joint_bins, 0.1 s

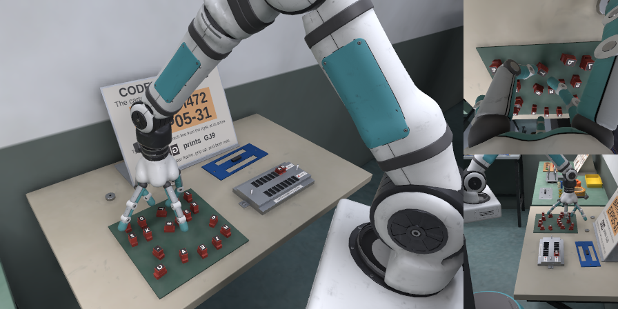R joints 7 33 107 0 39 164, 570 -63 46, 0 0 -100, -99 -16 0, 91, tips 0 -22 146, 112 -36 129, 12 17 147, -69 95 129, -112 -36 129. Torso joints 701. Camera 174 427 604, 33 -77 -55, -90 -43 6

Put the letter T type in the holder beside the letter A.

128 130 128 128 127 132 146 128 128 128 128 128 128 128 128 128 128 128 128 128 128 128 128
